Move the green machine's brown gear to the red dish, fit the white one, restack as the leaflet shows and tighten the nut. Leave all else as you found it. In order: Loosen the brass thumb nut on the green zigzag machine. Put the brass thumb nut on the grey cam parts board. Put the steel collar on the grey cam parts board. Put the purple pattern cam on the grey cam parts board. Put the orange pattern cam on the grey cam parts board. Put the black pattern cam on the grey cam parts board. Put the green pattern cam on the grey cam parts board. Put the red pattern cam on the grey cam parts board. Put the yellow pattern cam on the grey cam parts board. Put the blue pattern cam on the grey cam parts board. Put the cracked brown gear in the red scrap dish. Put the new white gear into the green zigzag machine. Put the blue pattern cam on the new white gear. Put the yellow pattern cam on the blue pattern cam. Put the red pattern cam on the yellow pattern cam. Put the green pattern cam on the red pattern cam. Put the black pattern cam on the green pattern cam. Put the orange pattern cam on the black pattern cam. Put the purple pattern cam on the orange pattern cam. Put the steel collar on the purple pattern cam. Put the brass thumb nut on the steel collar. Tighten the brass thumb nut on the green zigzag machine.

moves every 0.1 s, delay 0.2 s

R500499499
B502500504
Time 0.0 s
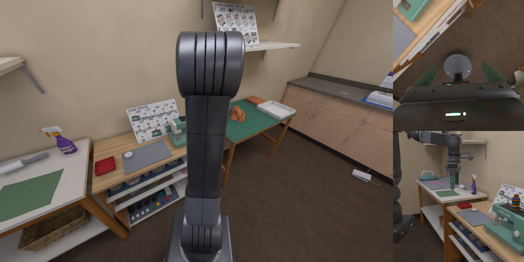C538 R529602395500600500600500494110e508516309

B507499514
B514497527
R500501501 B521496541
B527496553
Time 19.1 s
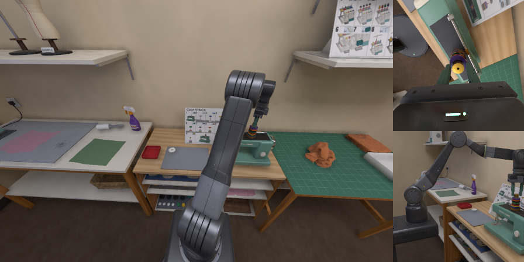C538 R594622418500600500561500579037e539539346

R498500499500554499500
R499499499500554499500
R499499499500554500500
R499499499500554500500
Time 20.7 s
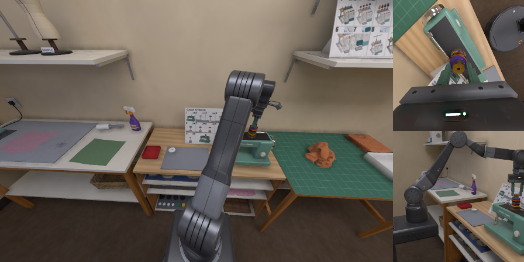C538 R594622417500600500431500427037e539539347

R499499499500553500500
R499499499500544499500
R499499499500533499500
R499499499501518500500
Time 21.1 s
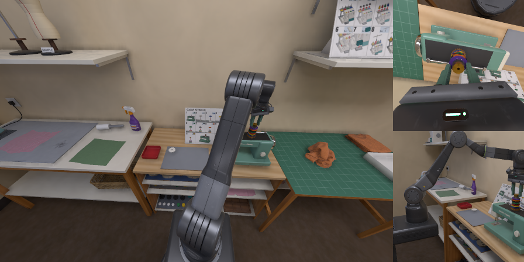C538 R593622417500600499400500493037e539539347

R499499499501506500500
hold
R499499499500500500463
R499499499
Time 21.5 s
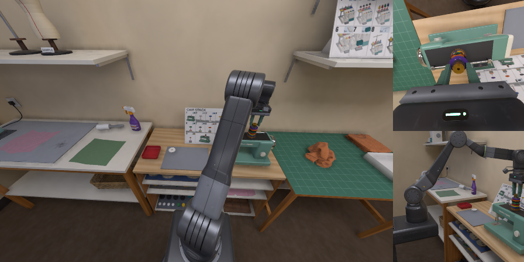C538 R593622417500600500400500510037e539539346

hold
hold
hold
hold
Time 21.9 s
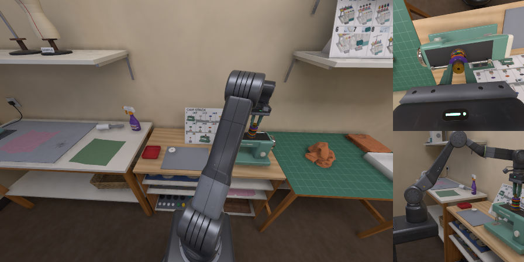C538 R594622417500600500401500510027e539539347

R499499499500487500500
R499499499500473500500
R499499499500460500500
R499499499500451500500
R499499499500447500500
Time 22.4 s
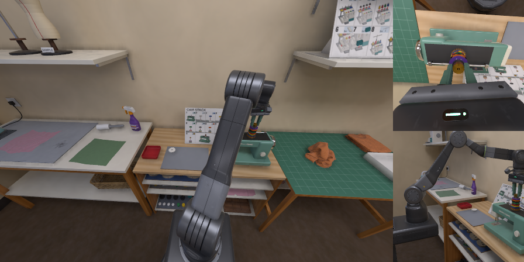C538 R594622417500600500401500483027e539539347

R499498499500446500500
R499498499500446500500
R499498499500446500500
R499498499500446500500
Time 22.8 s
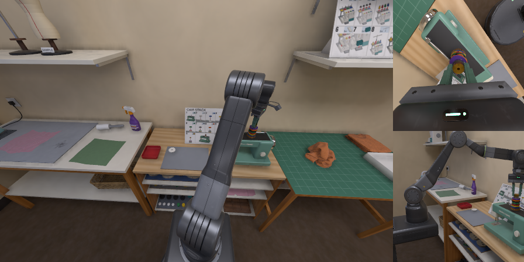C538 R593622417500600500451500413027e539539347

R499498499500446500500
R499498499500445500500
R499498499500445500500
R499498499500446500500
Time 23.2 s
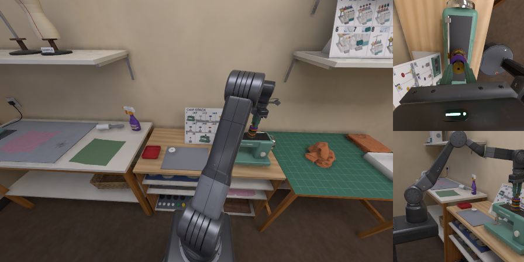C538 R593622417500600500519500402027e539539346

R499498500500446500500
R499498500500446500500
R499498500500446500500
R499498500500445500500
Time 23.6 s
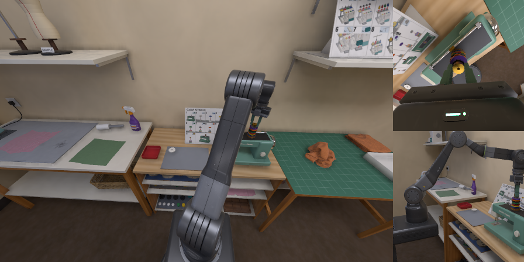C538 R593622417500600500589500455027e539539347

R499498500500445500500
R499497500500446500500
R499497500500446500500
R499497500500446500500
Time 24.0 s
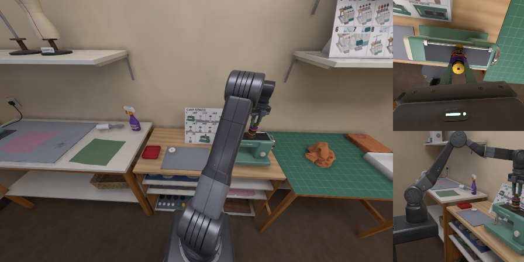C538 R594622417500600500594500534027e539539347

R499497500500445500500
R498497500500445501500
R498497500500446501500
R498497500500446500500
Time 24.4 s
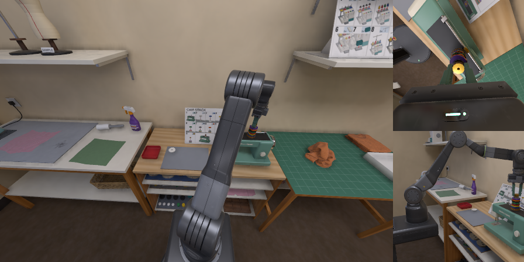C538 R594622417500600500540500592027e539539347

R498497499500446500500
R498497499500446500500
R498497499500447501500
R498497499500455501500
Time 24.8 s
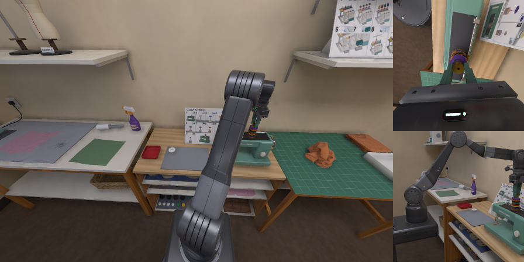C538 R593622417500600500462500592027e539539346

R499497499500467500500
R499497499500482500500
hold
R498497499500499500500
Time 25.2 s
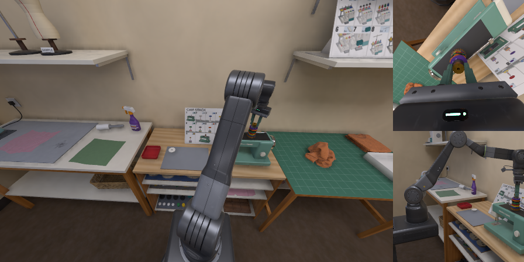C538 R593622417500600500422500562027e539539346

hold
R498497499500500500510
hold
hold
hold
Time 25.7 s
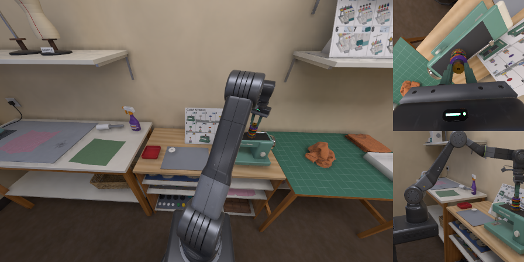C538 R593622417500600500421500562027e539539346

R499499499500502500500
R500500499500512500500
R500500499500526500500
R499500499500540500500
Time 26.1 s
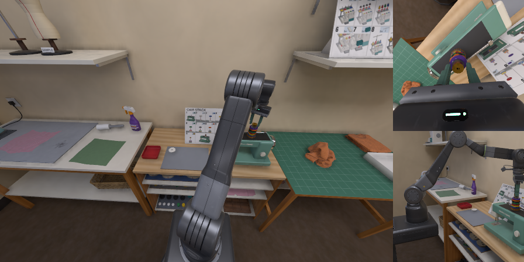C538 R593622417500600500423500564037e539539346

R499499499500550500500
R499499499500554500500
R499499499500555499500
R499499499500555499500
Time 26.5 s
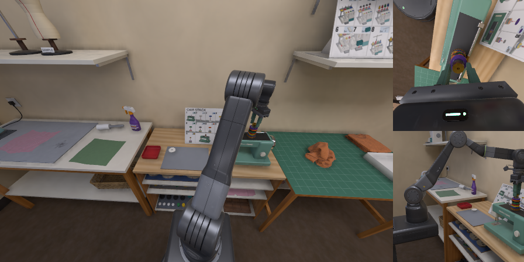C538 R594622417499600500486500599037e539539347

R498499499500555500500
R498499499500555500500
R499499499500555500500
R499499499500555500500
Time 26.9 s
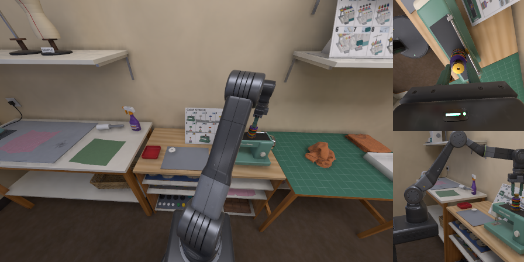C538 R593622417500600500555500584037e539539346

R499499499500555500500
R499499499500554499500
R499500499500555499500
R499499499500555500500
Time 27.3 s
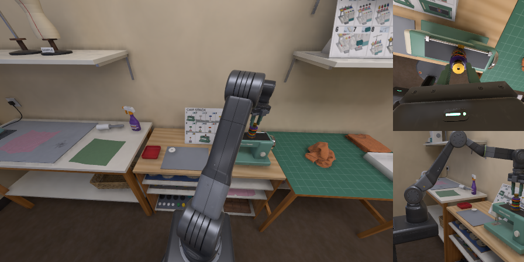C538 R594622417500600500600500507037e539539346

R499499499500555500500
R499499499500555500500
R498500499500555500500
R499499499500555500500
